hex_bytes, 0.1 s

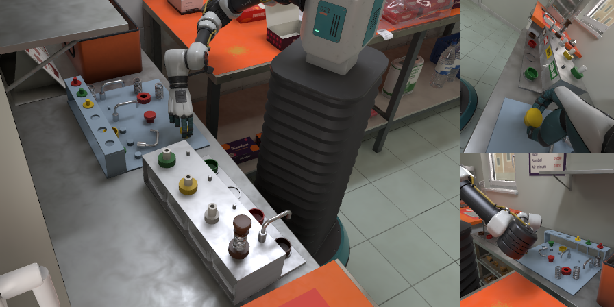R -82 973 1198, 0 100 0, 19 0 -98, 35, tips 15 23 124, 24 73 125, 6 72 125, -10 42 56, -22 42 51. Base. Camera 1834, 5 67 74, 100 -7 0

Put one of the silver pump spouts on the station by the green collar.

800800800800800800CBD800800800800800800800800800800800800800800800800800800
